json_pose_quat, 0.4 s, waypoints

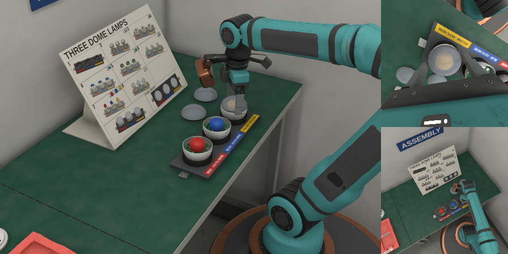R 333 2 869, 0 0 -100, -86 51 0, 87. Camera -503 890 1612, 63 -54 -57, -65 -76 0
{"arm": {"position": [0.333, 0.002, 0.869], "rotation": [0.001, -0.494, 0.870, 0.000], "gripper": 0.087}}

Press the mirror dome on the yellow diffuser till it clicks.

{"arm": {"position": [0.333, 0.003, 0.896]}}
